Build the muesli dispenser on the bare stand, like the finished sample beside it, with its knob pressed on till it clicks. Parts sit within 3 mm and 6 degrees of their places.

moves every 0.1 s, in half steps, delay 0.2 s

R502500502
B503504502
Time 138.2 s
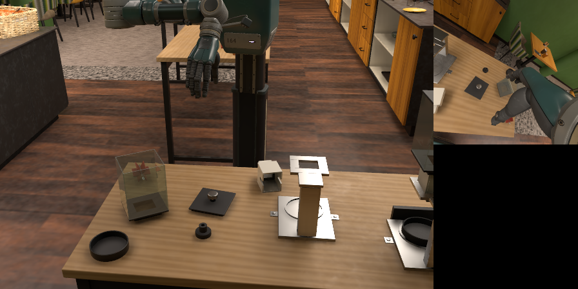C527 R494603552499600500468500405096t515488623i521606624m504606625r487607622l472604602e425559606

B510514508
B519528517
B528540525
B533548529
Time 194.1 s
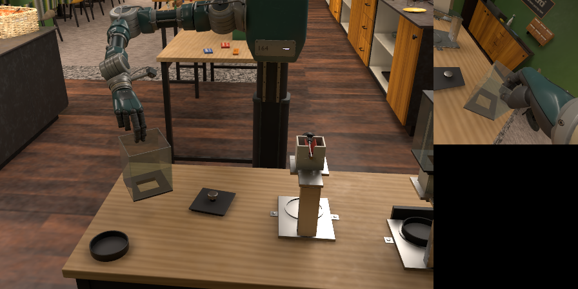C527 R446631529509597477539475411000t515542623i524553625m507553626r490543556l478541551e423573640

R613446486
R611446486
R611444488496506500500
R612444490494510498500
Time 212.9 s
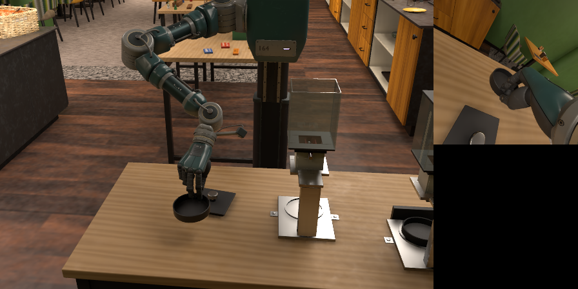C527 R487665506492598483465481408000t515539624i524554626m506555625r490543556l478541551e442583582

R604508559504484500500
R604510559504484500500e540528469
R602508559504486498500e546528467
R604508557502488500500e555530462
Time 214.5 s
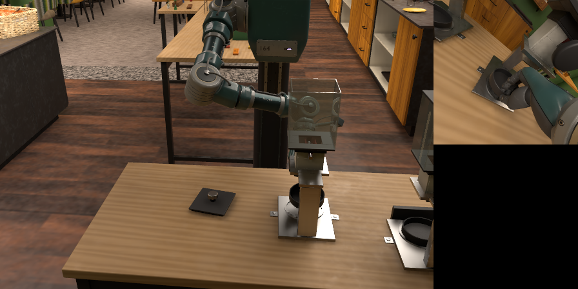C527 R563672526496599487485486402000t515539624i524554626m506555625r490543556l478541551e490604558

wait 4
R500500502
hold
hold
hold
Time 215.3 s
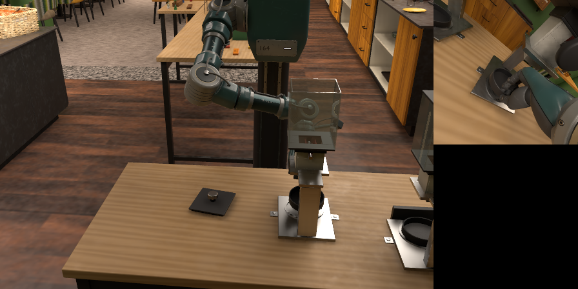C527 R563673526496599486485486402000t515539624i524554626m506555625r490543556l478541551e490604558

R500502500500500498500
R496506500498500498500
R494508500496500498500
R496510500496498498500
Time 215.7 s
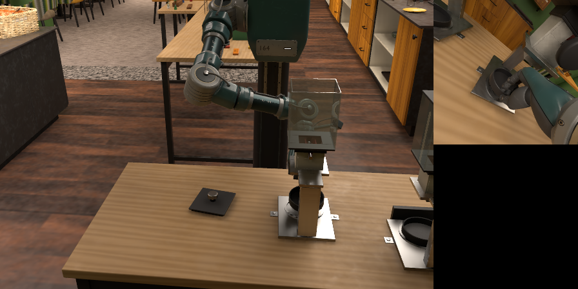C527 R563673525497599486485486402000t515539624i524554626m506555625r490543556l478541551e490604558

R498510500
R500510500
R500510502
R502510502
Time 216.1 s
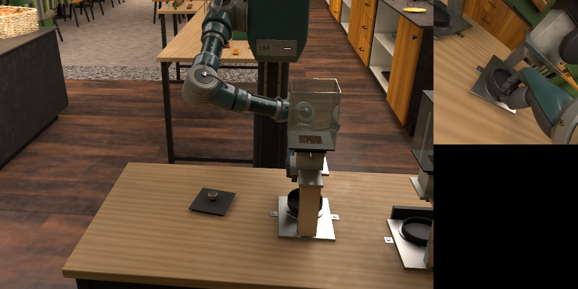C527 R562675525498599484485484402000t515539624i524554626m506555625r490543556l478541551e488605559

R502510502
R502508502
R500504498
R499502492t502512496i498491496
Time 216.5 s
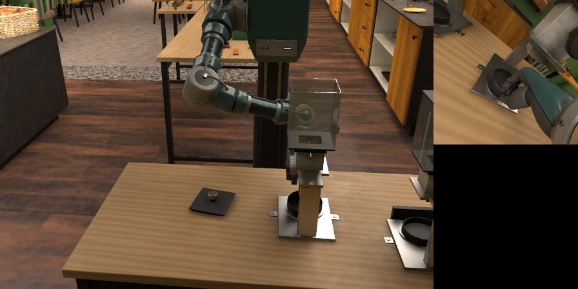C527 R562677525498599484485484402000t515539624i524554626m506555625r490543556l478541551e489606560

R499500490
R501500492
R502498494498500500500
R502500498494502500500
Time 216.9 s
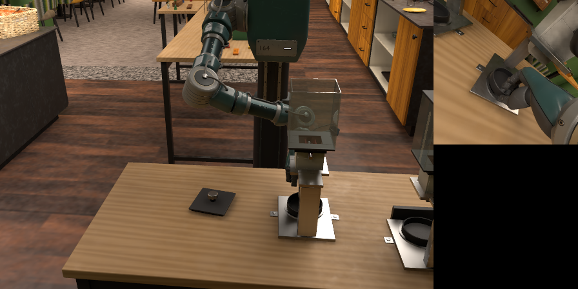C527 R561678524498599485485484402000t515538624i523553625m506554625r490543556l478541551e489607560

R500504500492502501500
R502508502490500501500e506504500
R502508502492500501500
R502504502492500501500t502515495i499493497m500496498
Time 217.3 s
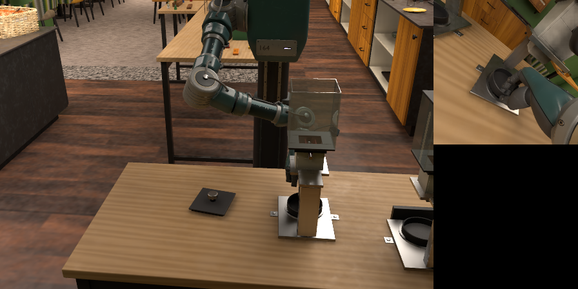C527 R561678524498598482485482403000t515537624i523552625m506554625r490543556l478541551e489607560

R502502502
hold
hold
Rt501507498i499496499m500497499
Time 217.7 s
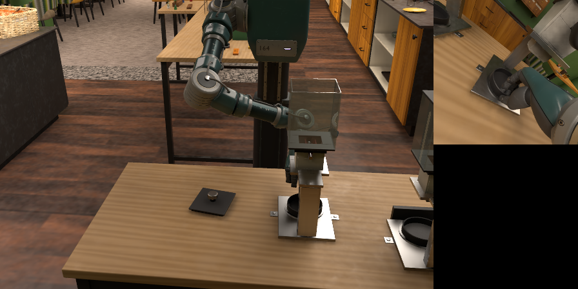C527 R561679524498597478485477404001t515538624i524553625m507554625r490543556l478541551e490608560

Rt500499500i499500500m500499500
Ri500501500m500501500
Rt500498500i500502500m500502500
Rt500498500i500502500m500503500
Rt500498500i500503500m500503500
Rt500497500i500503500m500503500
Rt500496500
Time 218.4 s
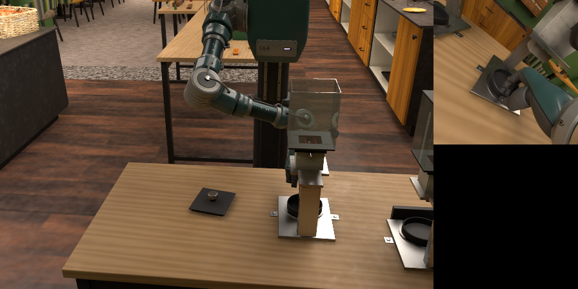C527 R562679524498597477485477404006t515535625i524555625m507557625r490543556l478541551e490608560

Rt500499500i500503500r500499501l500500501
hold
R500494502r500500501
R500482502
R500468506m500501500r500500502l500500501
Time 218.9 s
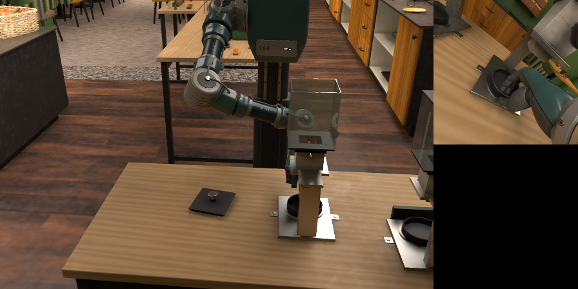C527 R562679524498597477485477404012t515532625i524559625m507559625r490542557l478541552e490608560

R505456518t500501500r500498503
R507456538i500501500r500497504l501498504e499484492
R510466557r500498504l500499503e506494496
R513478565r500499503e510506501
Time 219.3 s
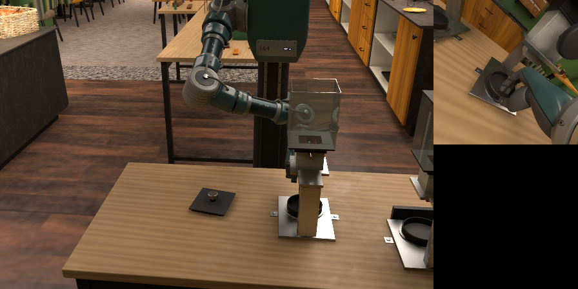C527 R562674525498597477485477404012t515533625i524559625m507560625r490542559l478541553e489606560

R512486559r500500502l500500502e510512503
R507492540r500500502
R503496518r500500502
Rl500500502
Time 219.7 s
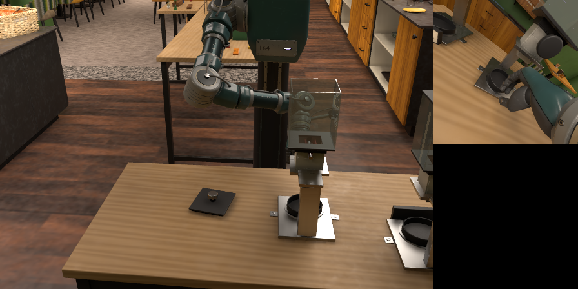C527 R564669536498597477485477404012t515533625i524560625m507560625r490539563l478540556e490606559

R502500502r500501501
Rr500501501l501499502
R502500502
hold
R494498500t500495500i500505500m499506500
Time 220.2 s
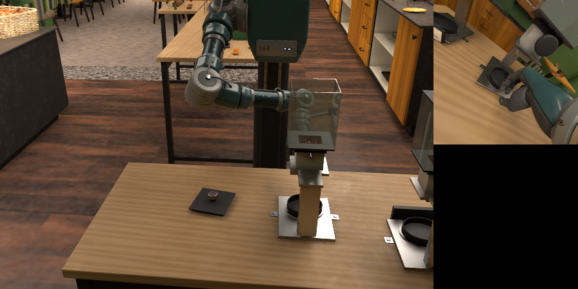C527 R564668539498597477485477404012t515533625i524560625m507560625r490540565l478540559e491607560

R480498499t500489500i500511500m499511500
R452494495t500485500i500515500m500515500
R421490492500502500500e424470509
R397488485506504500500e403458517
R388486482514510499500e394452526
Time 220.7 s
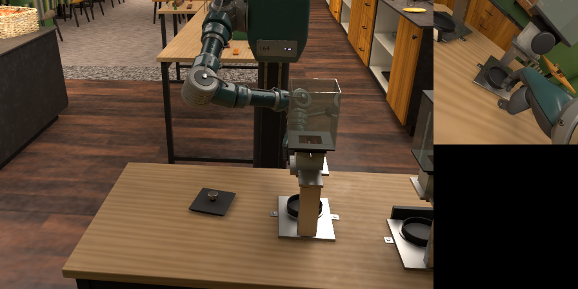C527 R560668538498597477485477404033t515523625i524571625m506571625r490540566l479539560e486606560

R384486478520514499500e392450536
R386484474522516496500e397446543
R386488470522516496500e403446549
R385490468520514497500e412448554
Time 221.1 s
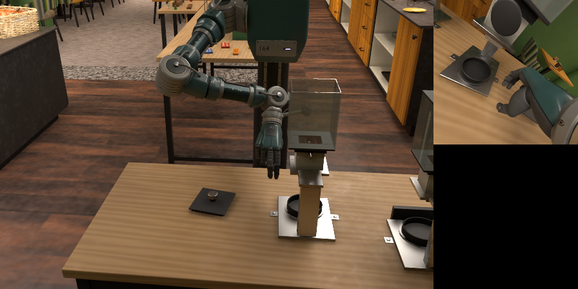C527 R538665535497599485479485403044t514518625i524576625m507576625r490540566l479539560e466597565

R386494470514510497500e420454560
R386496472508506499500e426462565
R392508476e440474562
R402526477e456486553
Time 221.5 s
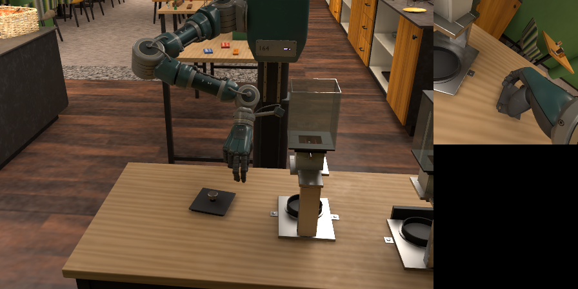C527 R514663530500600499470499405044t514518625i524576625m507576625r490540566l479539560e448587575

R429540485
R465542492
R494530500
R504514502
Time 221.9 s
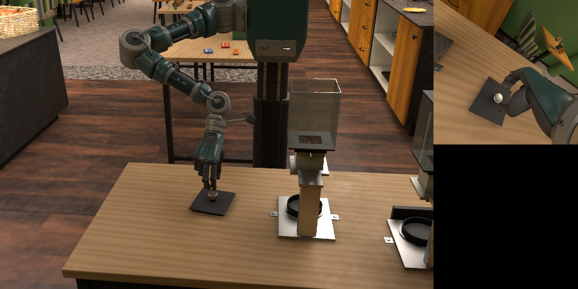C527 R495667525500600500468500405044t514518625i524576625m507576625r490540566l479539560e438583586

hold
hold
R504504504
R507510508
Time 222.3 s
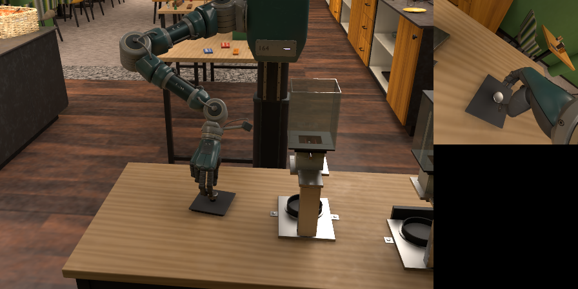C527 R494671525500600500468500405044t515518625i524576625m507576625r490540566l479539560e438586587

R506516506
R504518504
R504522502
R502524502
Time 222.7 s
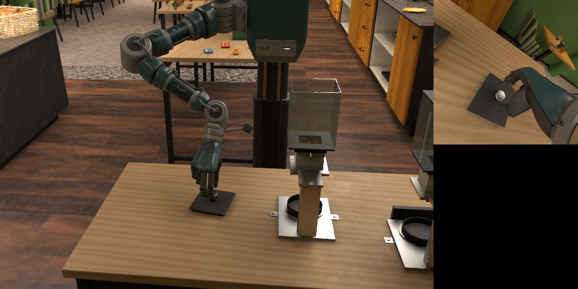C527 R494674526500600500468500405044t515518625i524576625m507576625r490540566l479539560e439587586

R502522502
R502518502
R502510502
hold
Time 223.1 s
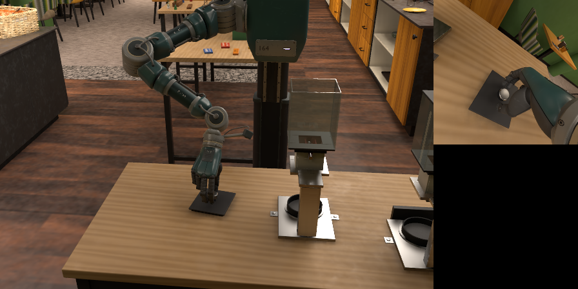C527 R494678526500600500468500405044t515518625i524576625m507576625r490540566l479539560e440590586

hold
Rt500505500i500497500m500497500
Rt500511500i500492500m500492500
Rt500514500i500488500m500488500
Rt500512500i500488500m500488500
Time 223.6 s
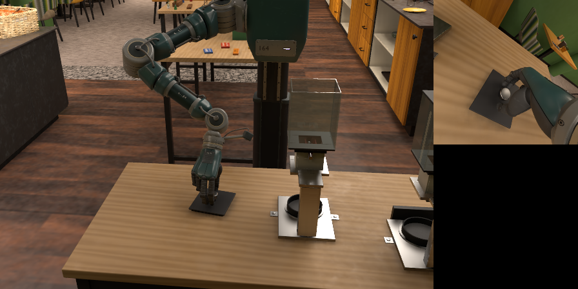C527 R494679526500600500468500405039t515520625i524575625m507575625r490540566l479539560e440591586

Rt501501499i500496500m500497500
Rt502512496i499496498m499497498r500500499l500500499
Rt503525491i498492497m499493496r500500497l500500497
Rt503531487i498487495m499489494l501500497
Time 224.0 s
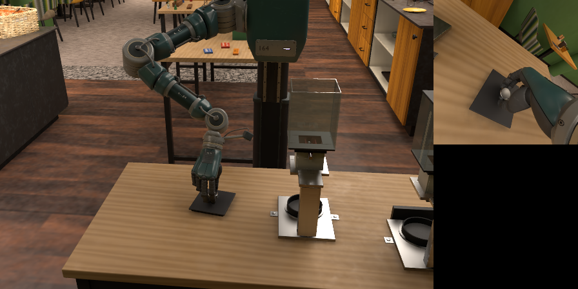C527 R494679526500600500468500405025t515526625i524566626m507566626r490540566l479539560e440591586

Rt503526489i498485495m500489495r500500497
Rt503526490i497482495m500487495r500500497l501501497
Ri497482495
R502488502m500490496r500500497l500500498e496486498
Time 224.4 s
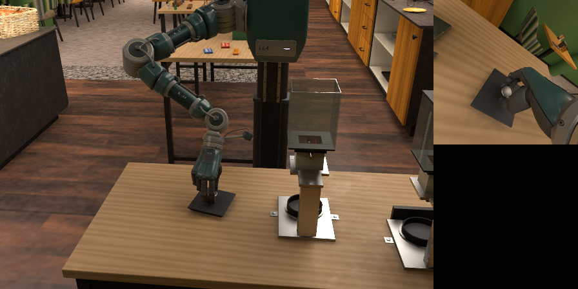C527 R494679526500600500468500405018t515533623i524568625m506565624r490540562l479539557e440591586

R502476502r500500497l500500498
R502450500
R502430500
R500430500r499501498l500501498
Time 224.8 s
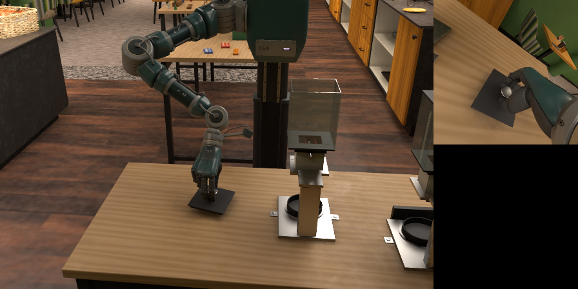C527 R494677526500600500468500405018t514532623i524567625m506563624r491540559l479540553e440589586

R502450502
R502474502e496482500
R502488500r500502499l500501499
hold
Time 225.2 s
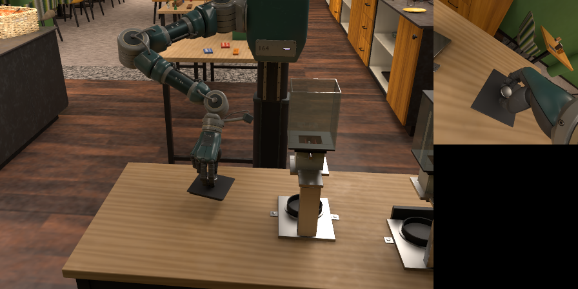C527 R494665526500600500468500405018t514532623i524567625m506563624r490541557l479541551e437583588

hold
R504484498
R508464495500498500500
R511430489498490498500
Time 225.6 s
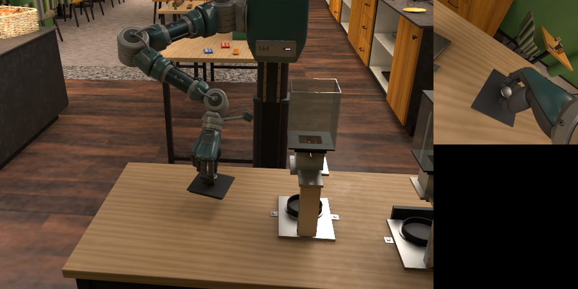C527 R494664526500600500468500405018t514532623i524567625m506563624r490542556l478542551e437582587

R513406485498478498500e487448513
R515386479498468498500e479434522
R517382479498462498500e481434521
R519386481498460496500
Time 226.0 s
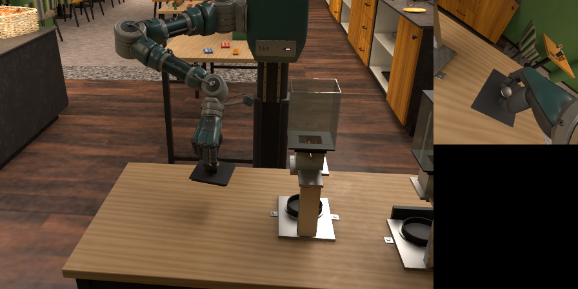C527 R496653524501600499475500403018t514532623i524567625m506563624r490543556l478542551e435576588

R519390481498460496500
R519396483498458494500e490448525
R519400483498458494500
R521404484500458496500
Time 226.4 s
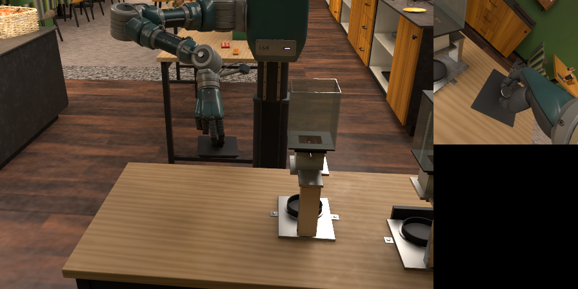C527 R500628519504600499505499400018t514532623i524567625m506563624r490543556l478542551e433564593

R523406486500458496500
R527410488500458496500
R529414488500460496500i497482494m500491497
R531414490500458496500
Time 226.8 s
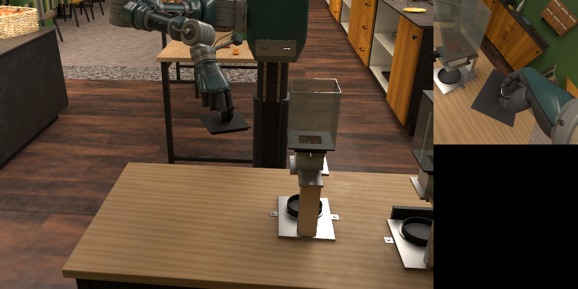C527 R504609515508600500534497406018t514532623i524567625m506563624r490543556l478542551e432555595

R535416491502458494500e518478477
R540416493502458494500
R544416495502458496500
R550422496502458496500
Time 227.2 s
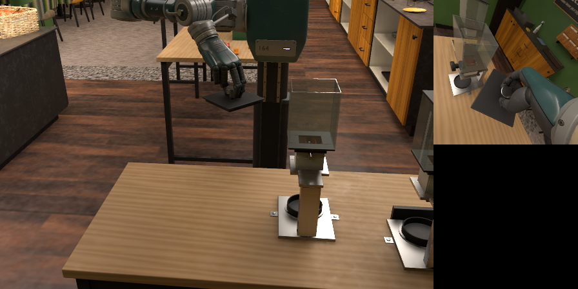C527 R510592513511599503559496419018t514532623i524567625m506563624r490543556l478542551e435551592

R558426496502458496500
R568432493502458496500
R578438492504458496500e562486435
R590450492504460496500e571484433
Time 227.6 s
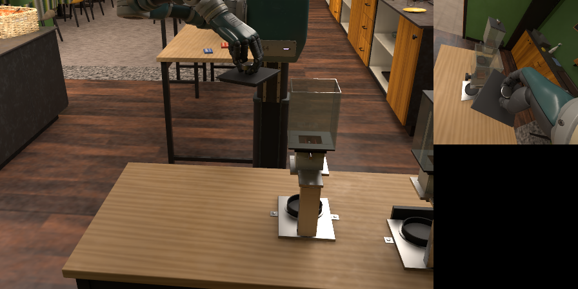C527 R519576512512599507579495439018t514532623i524567625m506563624r490543556l478542551e442548583

R600462493504460496500e581488432
R612484492502460496500e591500429
R616504492504460498500e599510431
R612526490504464498500e598522437
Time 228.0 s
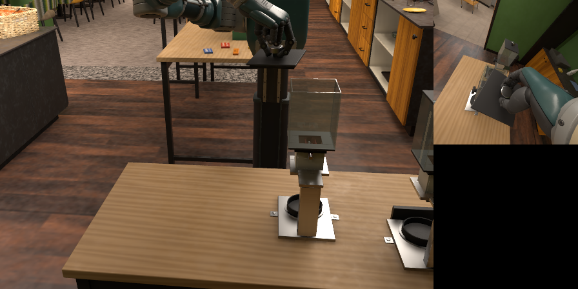C527 R535567510512598512592494461018t514532623i524567625m506563624r490543556l478542551e456544570

R596542493502470498500e585526450
R560548498500482498500e548528471
R524540500
R502522502
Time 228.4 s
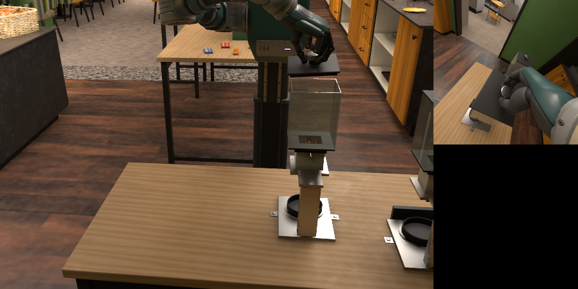C527 R558573507509598518599493487018t514532623i524567625m506563624r490543556l478542551e475547557

R498510502500500500500
hold
hold
hold
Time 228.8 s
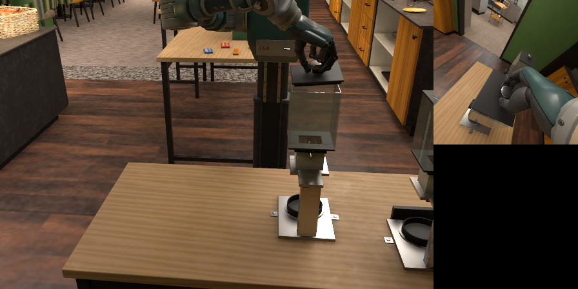C527 R558577507510598518599492489018t514532623i524567625m506563624r490543556l478542551e476550556

hold
R503502508496502500500
R505506510494502500500
R505508510
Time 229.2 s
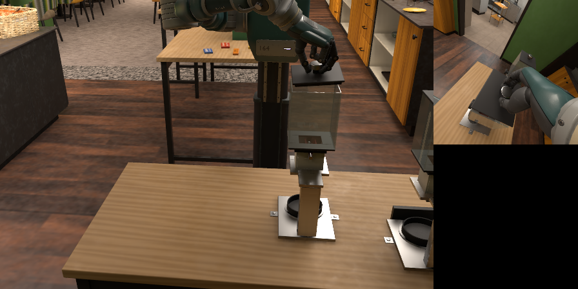C527 R559577507509598518599493489018t514532623i524567625m506563624r490543556l478542551e476551556

R504508504
R504508502t505526490i497481493m500492497
R504508502
R502508502
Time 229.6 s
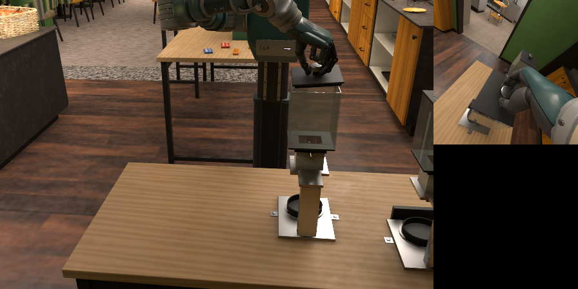C527 R559579508509598515599492488018t514532623i524567625m506563624r490543556l478542551e475551556

R502508502
R498506498
R496502496498500500500
R492500495
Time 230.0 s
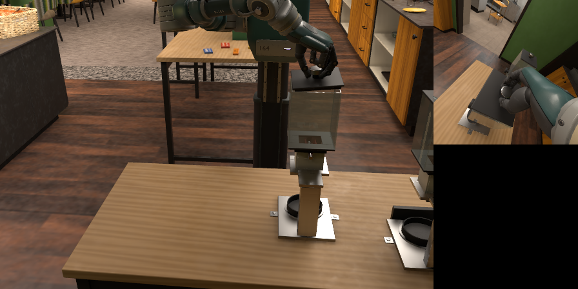C527 R559581508509598515599492488018t514532623i525566625m506563624r490543556l478542551e474552556

R494500494
R496502498500500502500
R502502500498500502500
R504502504496500504500
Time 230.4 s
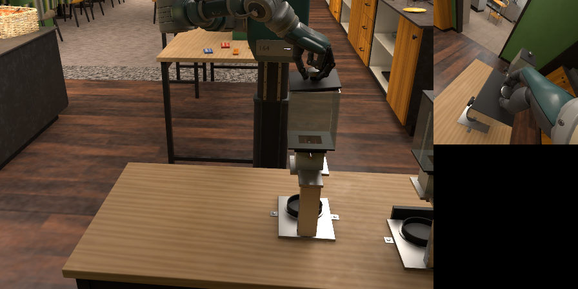C527 R557581507510598515599492488018t514532623i525566625m506563624r490543556l478542551e474553556

R506504504494500506500
R506506506495500508500
R506506506493500509500
R507506508493500509500
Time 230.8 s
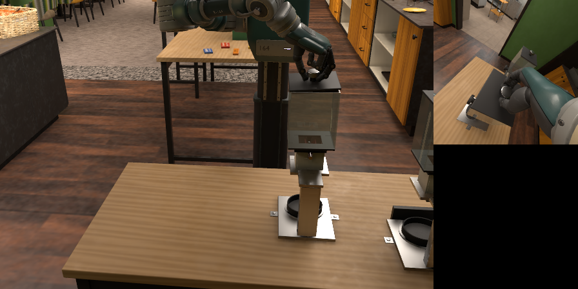C527 R557582507506599512599495488018t514532623i525566625m506563624r490543556l478542551e474552556

R507506508492500507500
R509504507
R509504507498500502500e504492500
hold
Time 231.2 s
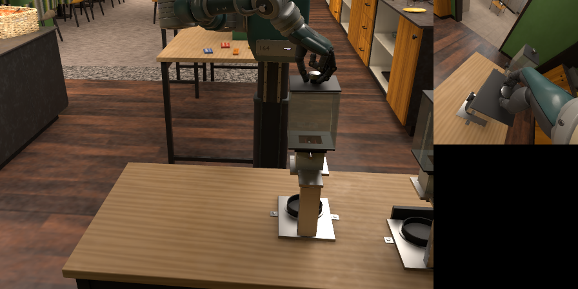C527 R558584508501600508599500488018t515532623i525566625m506563624r490543556l478542551e474550557

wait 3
Rt502514496i498490497m500496499
Rt500499500i500499500m500499500
Ri500501500m500501500
Rt500499500i500502500m500502500
